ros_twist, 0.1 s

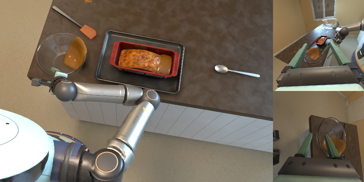R 376 60 1024, 47 50 -72, 87 -15 47, 45. L 347 202 1234, 44 -89 -16, -90 -44 -3, 80. Camera -8 -280 1995, 37 0 -93, 16 -99 6

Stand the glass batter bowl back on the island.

right_twist: {linear: {x: -0.054, y: -0.058, z: 0.113}, angular: {x: -0.03, y: 0.00, z: 0.00}}
right_gripper: {position: 0.080}
left_twist: {linear: {x: 0.000, y: 0.000, z: 0.000}, angular: {x: 0.00, y: 0.00, z: 0.00}}
left_gripper: {position: 0.080}
